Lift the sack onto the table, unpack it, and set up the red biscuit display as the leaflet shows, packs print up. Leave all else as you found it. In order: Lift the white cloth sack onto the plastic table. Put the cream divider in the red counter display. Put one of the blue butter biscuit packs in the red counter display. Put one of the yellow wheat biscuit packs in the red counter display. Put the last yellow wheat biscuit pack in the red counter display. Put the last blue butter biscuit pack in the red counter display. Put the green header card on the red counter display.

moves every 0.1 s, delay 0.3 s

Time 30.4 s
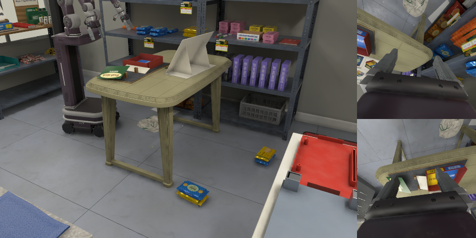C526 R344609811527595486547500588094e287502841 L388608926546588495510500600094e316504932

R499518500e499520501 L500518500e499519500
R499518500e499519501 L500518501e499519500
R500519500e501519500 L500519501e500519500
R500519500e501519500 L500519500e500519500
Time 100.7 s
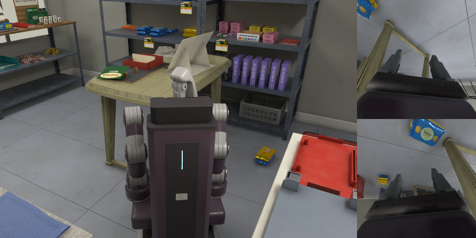C526 R546744621500588547400500500074e546639550 L436745611491588546402500481074e450640541

R500502500e500502501
hold
hold
hold
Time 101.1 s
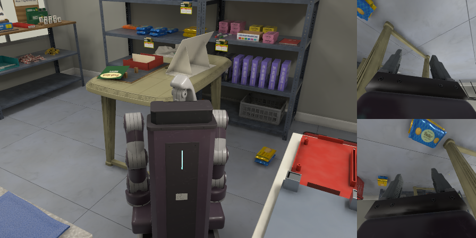C526 R546749621500588547400500500074e546645548 L436749611491588546402500481074e451646540

R499507504497502501500
R498515510494504502500
R496526519490507504500
R494536525487511505505
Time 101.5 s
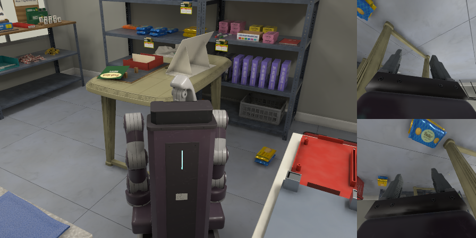C526 R546749622500589546400500501074e546645548 L436749611491588546402500481074e451646540

R493544528486513505500
R492547529487513504512
R492548528488513504500
R492549527489514503500
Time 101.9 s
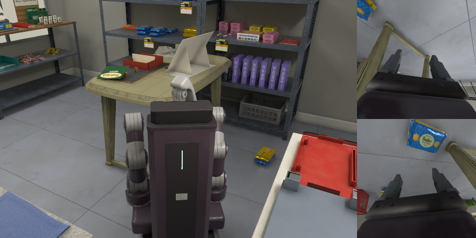C526 R544762630500595531401495514079e546650567 L436749611491588546402500481074e451646540

R491550526491514502500
R491550525492514502500
R492550523493514502500
R493547520495513501500
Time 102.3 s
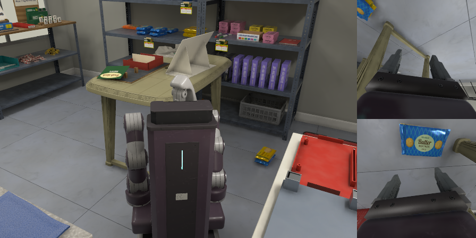C526 R540784642500599512407496535090e543666594 L436749611491588546402500481074e451646540

R495536515497510500500
R496523509499506500500
R498509505
R499502502501501500500
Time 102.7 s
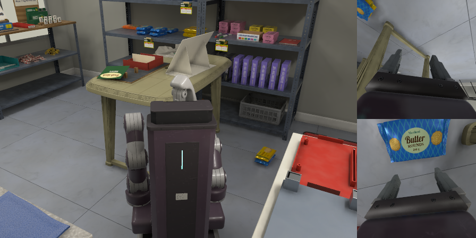C526 R537805651500600500415500553090e541688610 L436749611491588546402500481074e451646540

hold
hold
hold
R501505501
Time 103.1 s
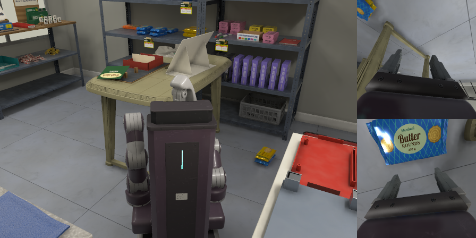C526 R536810653500600500418500557090e540694613 L436749611491588546402500481074e451646540

R501513501
R502523501
R503530502
R502535501
R501536500
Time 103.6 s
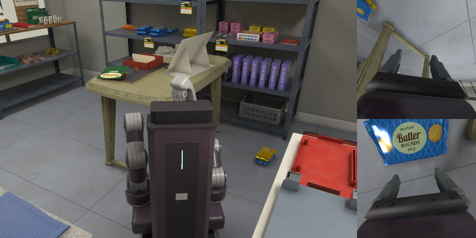C526 R537812653500600500418500557090e540697614 L436749611491588546402500481074e451646540

R501535500
R500531499
R497521495
R493511492
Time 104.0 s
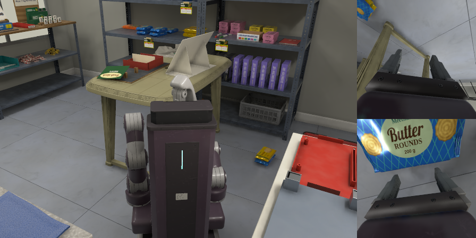C526 R537827654500600500418501557090e540710617 L436749611491588546402500481074e451646540

R489504489500496500500
R485500486500491500500
R482499483500486500500
R480499481500483500500
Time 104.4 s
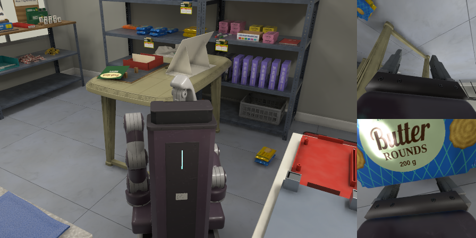C526 R536837652500600500418500557090e539718618 L436749611491588546402500481074e451646540

R480500479500481500500
R481499478500481501500
R482500476500481501500
R484499476500482500500
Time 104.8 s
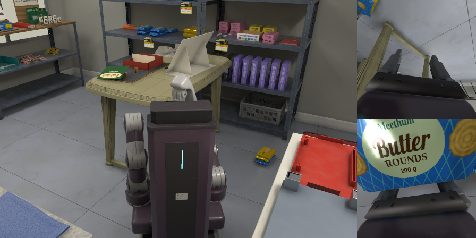C526 R529837645501600500408500540090e533716616 L436749611491588546402500481074e451646540

R486499475499482500500
R488499477499483500500
R491495490500487500500
R496489502500493500500
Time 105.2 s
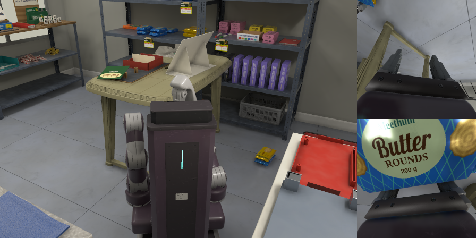C526 R522837636500600501401500516090e527713614 L436749611491588546402500481074e451646540

R499475508500497500500
R500461506
R500452503
R500451500
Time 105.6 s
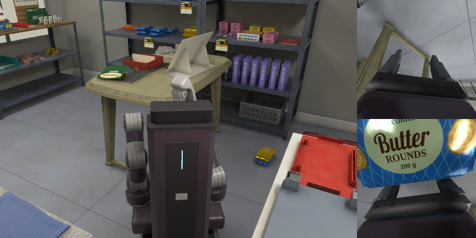C526 R517835630500600500400500493090e523710612 L436749611491588546402500481074e451646540

R500461500
R500476500
R500488500
hold
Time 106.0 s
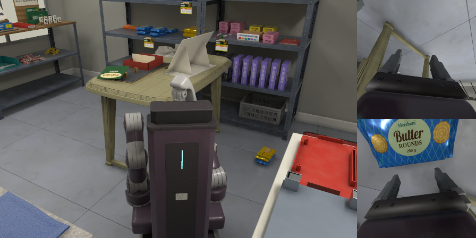C526 R517816631500600501400500492090e525693607 L436749611491588546402500481074e451646540

hold
hold
R503498501501496500500 L501500501500504502500
R507497503503490500500 L502501503501509505500
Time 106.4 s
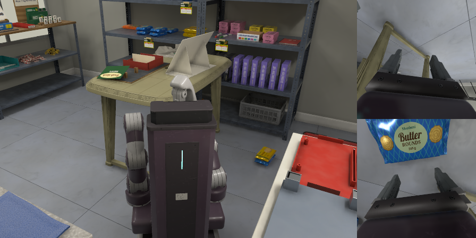C526 R517810631500600500400500492090e526688605 L436749611491588546402500481074e451646540

R511496506507481500500 L503503506502517510500
R515495509509474499500 L505505507502524514500e499501511
R518494509510471498500 L506506509502528516500
R519494509511470498500 L507508509502529516500
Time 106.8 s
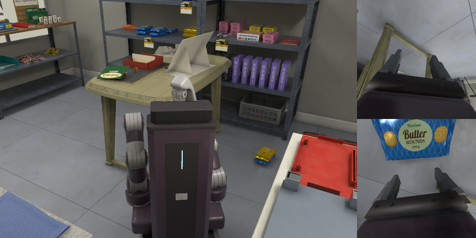C526 R519809632500600503402500481090e527687605 L436750612491588548401495491074e451647540

R521495509512469497500 L509509510503529516500
R521494509512468496500 L510510510503530515500
R520494508512469497500 L511512509503530514500
R519496507512470499480e525501494 L512514508503530513500
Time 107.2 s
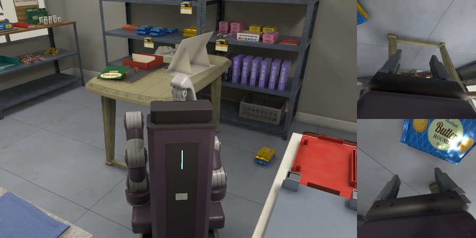C526 R527807636497598518420508441090e532684604 L439753617492584553410471532074e450647546

R517497504512470502500e529504497 L515517508503532511500e495509526
R515498500512470506460e518502498 L518519507503533508494e492510533
R512500497511471509460e539509507 L521521505504532505500e494505521
R510502492511472512469e544514510 L522524503504532502494
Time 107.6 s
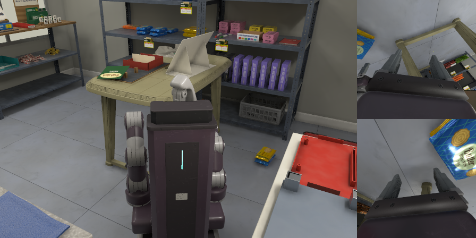C526 R535806639486594532456523413071e542685600 L444760621501581558441453566074e449651553

R510502489513473513500 L524527501505533500500
R511502489515473512500 L525528499506534499500
R512504487517474511500e525516499 L525530497507534497500e481533542
R513504486519475511500e540532494 L524531495509533496500e480539541
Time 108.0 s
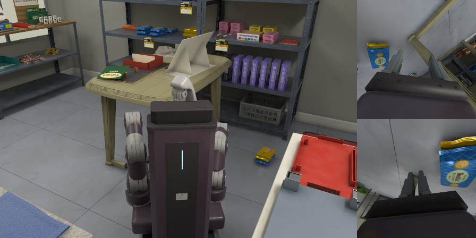C526 R540806637458583536491535407014e559689601 L453770623524579556482447583066e445657566

R513506484521476511500e541537495 L525532493511531494500e480545538
R513507482522476511500 L525532491512531492500
R512506482522476509500 L523531489513530490500
R513508480523476508500 L522532487515529489500
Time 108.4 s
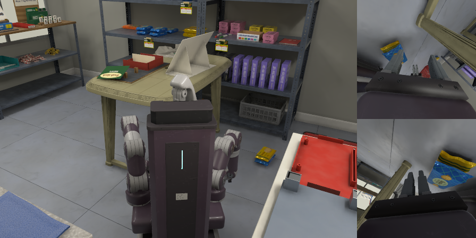C526 R545808632431564533517560422014e577700601 L464783622553572545522437575066e437671583

R513509479522476508500 L521532485517527488500
R513509478521475507500 L519531484517526487500
R512509478521475506500 L517529484518525488500
R511509479519477505500 L515527485518522489500
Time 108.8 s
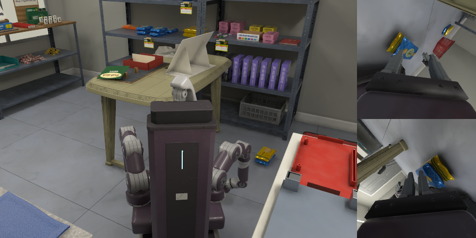C526 R551811623413543523530585456014e590716597 L475797617579554528539420545066e431694596

R509507484514483503500 L511521488513517491500
R506505491509489502500 L506513492508510494500
R502502496504494501500 L503505496505505498500
R500500499501498500500 L501501499
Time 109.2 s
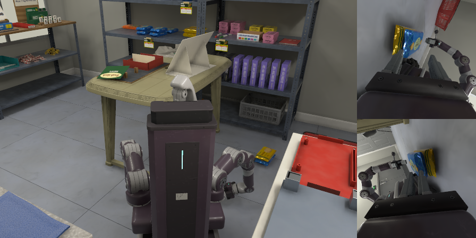C526 R556814615405531504531595490014e596731595 L482808611593536510535407512066e429719601

hold
hold
hold
R497501500 L504503500500499499500
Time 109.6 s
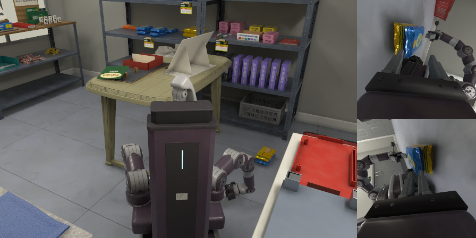C526 R557816612404529496529596501014e596735595 L484812609595531503531405501066e430725602

R494505499 L509507501500499498500
R489509499 L513512502500500497500
R485513499 L515514502500500497500
R483515499500501500500 L514512501500499497500
R483515499 L510509501
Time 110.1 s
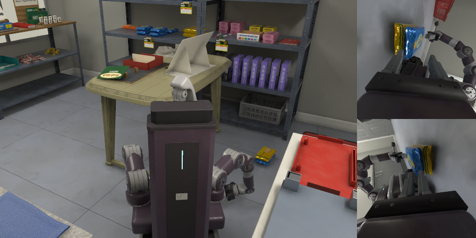C526 R556817612404529496529596501014e595736595 L485814610595530504530404501066e431728602

R482513498 L505505500
R483510499 L502501500500500500500
R483505499
R484501500 L501499500
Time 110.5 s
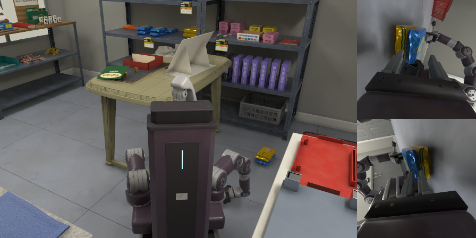C526 R549823612404529496529596501014e591741597 L491819610597526504526403501066e436736603

R490499500 L506499500
L511499500
L514499501
L515499500
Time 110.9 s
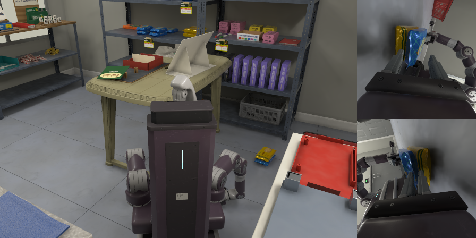C526 R542826611404529497529596501014e587743599 L492819610597526504526403501066e437736603

L516499500
L517499500
L519499500
L522498500
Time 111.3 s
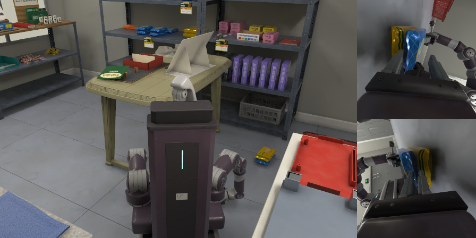C526 R541826611404529497529596501014e587742599 L497820611596526504526404501066e442736604

L521496500
L517494500500500499460
L512495499500500499460
L504497500500500499460
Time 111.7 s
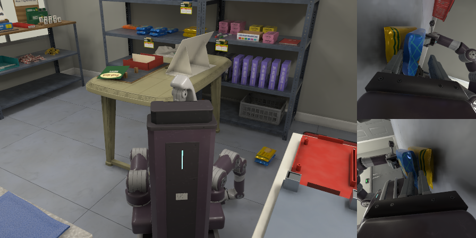C526 R541826611404529497529596501014e587742599 L505819611596527504527404501066e449735604

L501499500500500499490
R500499500 L500498500500500499490
R505499500 L499494500500500499490
R512498500 L497488500
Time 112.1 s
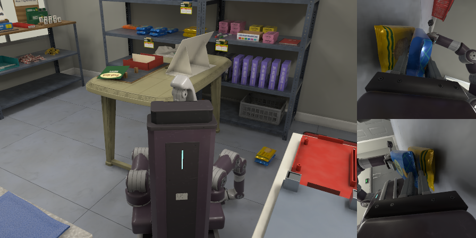C526 R541826611404529497529596501014e587742599 L509818611596527504527404501043e453734605

R520497500 L493478500
R522496500500500500540 L489471500500500500500
R515496500500500501540 L480473499500500504500
R506496500500500503540 L470478499500500509500
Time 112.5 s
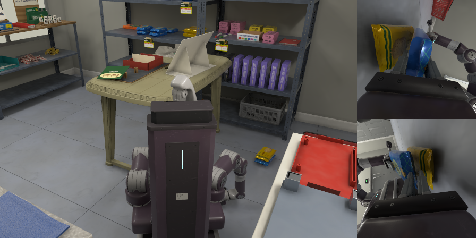C526 R544826611404529497529596501014e589743598 L509816611596526504526404501043e453732605

R501498500500500502520 L460484499500501514500
L453488499500501517500
L449489499499501521500
L448490499499501524500
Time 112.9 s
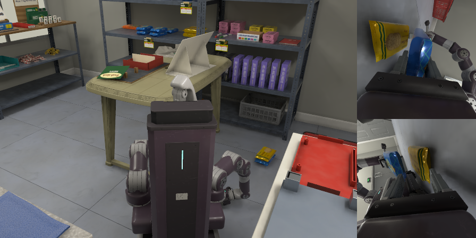C526 R550825611404527497527596500067e592744596 L502806611595531505531405502043e446717604

L451492499500501525500
L459496499500501523500
L475507500499500518500
L491518501499500513500
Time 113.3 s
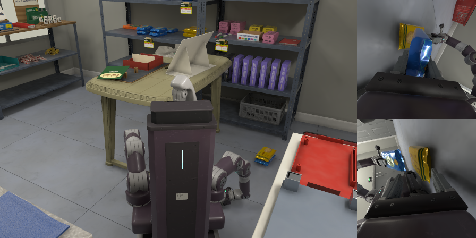C526 R550825611404526497526597500074e592744596 L479801610579561503561421503043e435697598

R500499500 L499518500500500508500
L501512500501500505500
L500505500
hold
